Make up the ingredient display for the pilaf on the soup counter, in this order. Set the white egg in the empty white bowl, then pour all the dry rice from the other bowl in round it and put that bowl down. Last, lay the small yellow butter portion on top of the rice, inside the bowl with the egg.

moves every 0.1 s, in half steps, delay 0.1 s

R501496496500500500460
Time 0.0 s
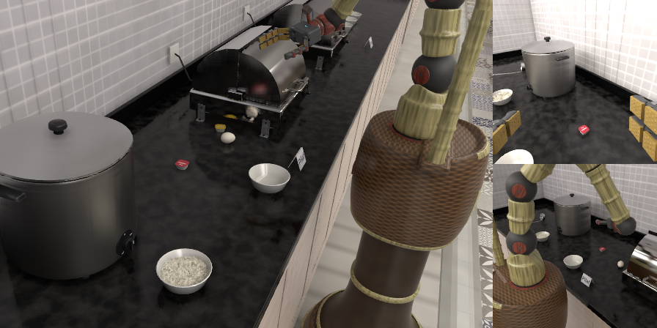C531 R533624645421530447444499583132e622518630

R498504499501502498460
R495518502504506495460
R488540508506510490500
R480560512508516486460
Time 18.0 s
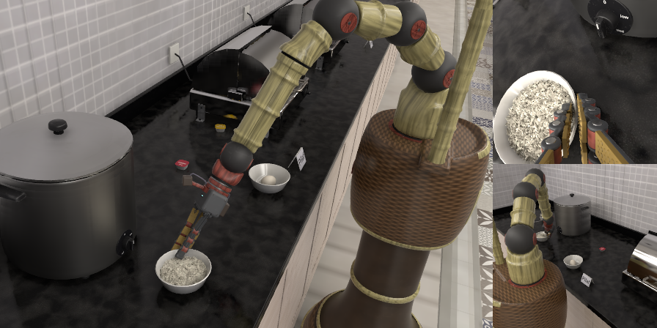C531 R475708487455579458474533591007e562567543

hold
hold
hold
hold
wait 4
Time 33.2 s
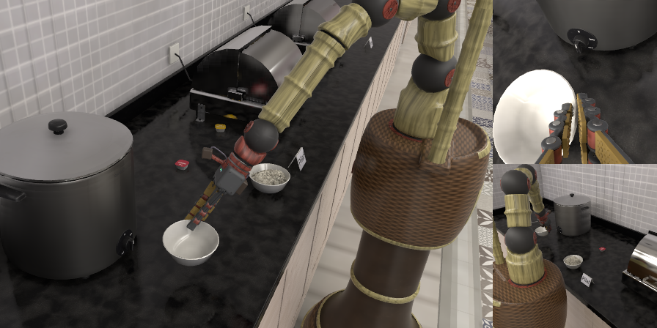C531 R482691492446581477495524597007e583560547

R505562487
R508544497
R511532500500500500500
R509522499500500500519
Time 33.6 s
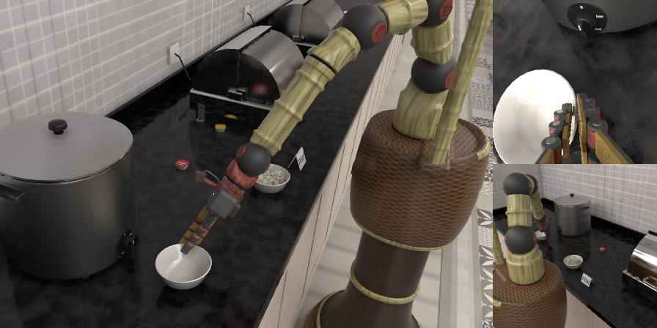C531 R480705487446580474498530595007e580573544

R505510498
hold
hold
hold
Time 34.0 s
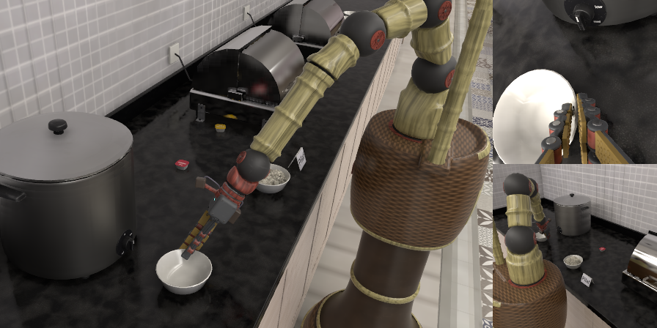C531 R480708487446580474498530595007e580576544

hold
hold
hold
hold
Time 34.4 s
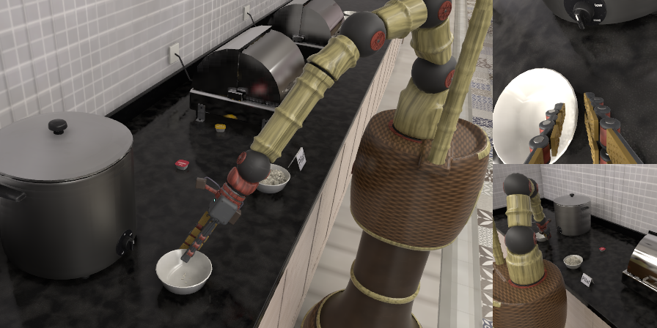C531 R480708487446580474498530595026e580576544

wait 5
R512480507
R523462511
R534440518
R544428526500502500540
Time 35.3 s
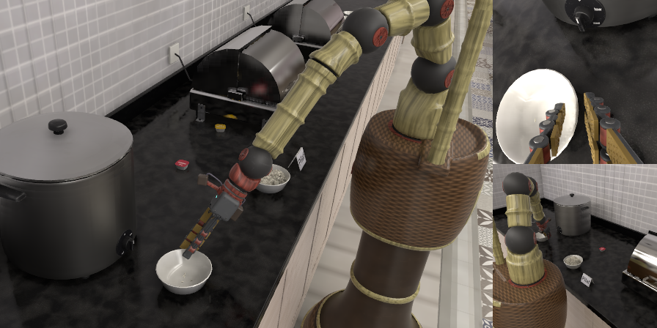C531 R482705488446580474498530595026e582573545

R543422543500506500500
R541432566503512499500
R526458597504520500500
R511482618506528502500
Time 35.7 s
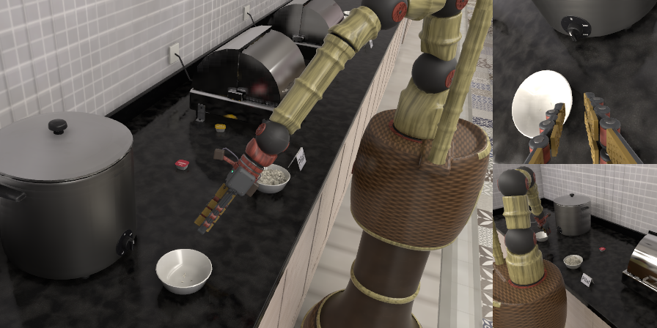C531 R490689497445580476502530596026e592559552

R504498631506532500500
R503498633508532501500
R502500634508534501500
R502500634508534501500
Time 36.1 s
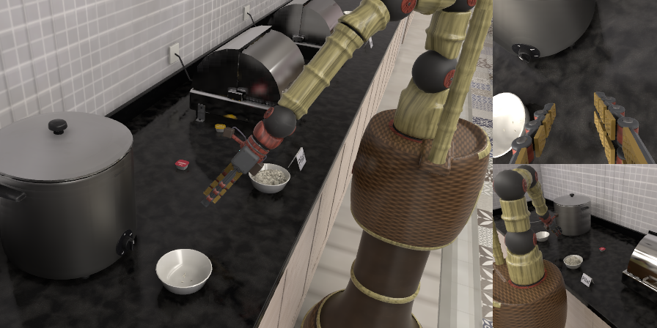C531 R492687523441580492522526594057e600558563

R502498634508534501500
R502498634509534499500
R502500634509534499500
R502500634507534499500
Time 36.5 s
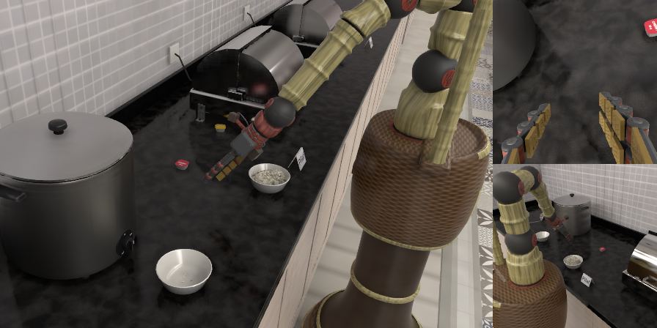C531 R492688551441580510544522587066e603558570

R504500635508534497500
R502498634510534497500
R503500633510534497500
R503498633507534499500
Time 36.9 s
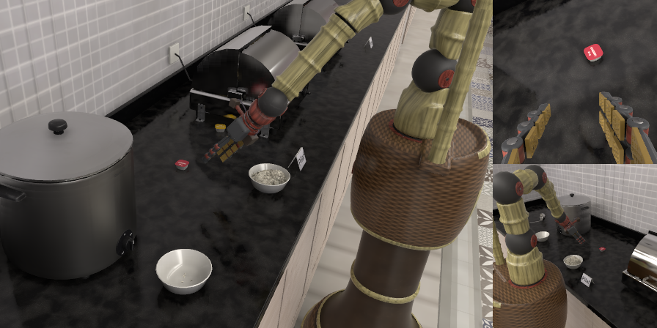C531 R492688579447580528564517575066e601557577

R504496635506534496500
R506498636506534496500
R503498633508534497500
R505498633509534495500
